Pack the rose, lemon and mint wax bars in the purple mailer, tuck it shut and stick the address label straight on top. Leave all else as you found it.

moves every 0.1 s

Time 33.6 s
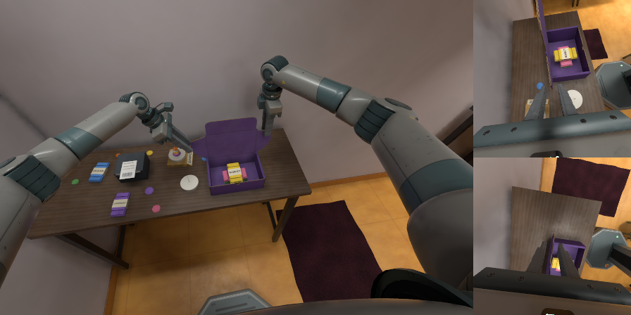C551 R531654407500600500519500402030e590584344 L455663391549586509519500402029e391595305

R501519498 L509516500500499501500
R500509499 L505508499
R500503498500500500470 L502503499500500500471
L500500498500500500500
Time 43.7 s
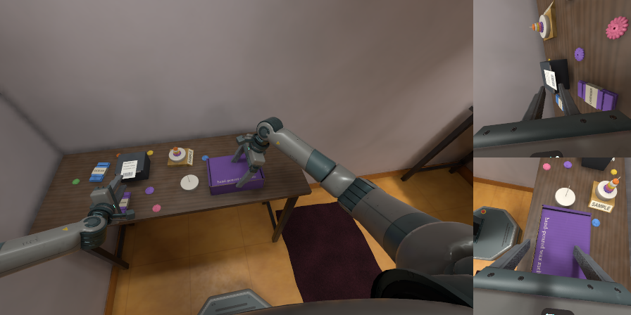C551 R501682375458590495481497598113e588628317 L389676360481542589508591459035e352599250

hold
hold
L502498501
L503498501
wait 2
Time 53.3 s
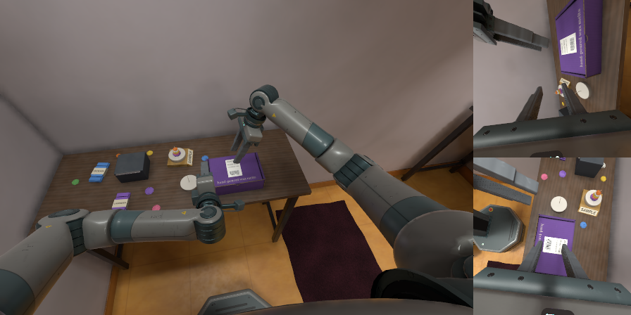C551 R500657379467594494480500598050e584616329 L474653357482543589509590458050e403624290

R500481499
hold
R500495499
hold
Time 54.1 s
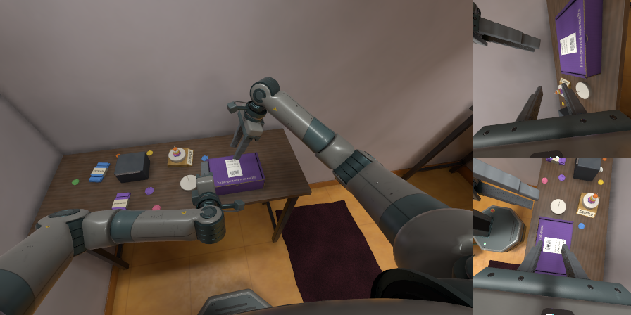C551 R500652379467594493480500598050e583615330 L474653357482543589509590458050e403624290

hold
hold
hold
hold
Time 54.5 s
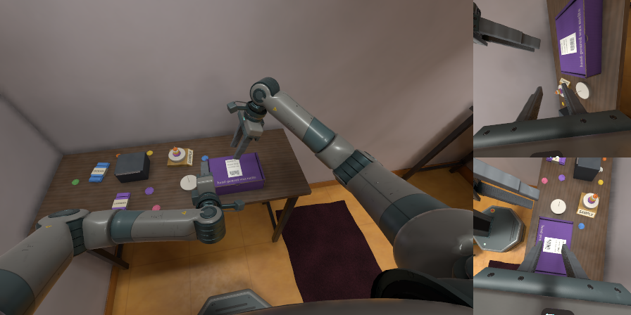C551 R500652379467594494480500598050e583615330 L474653357482543589509590458050e403624290

done
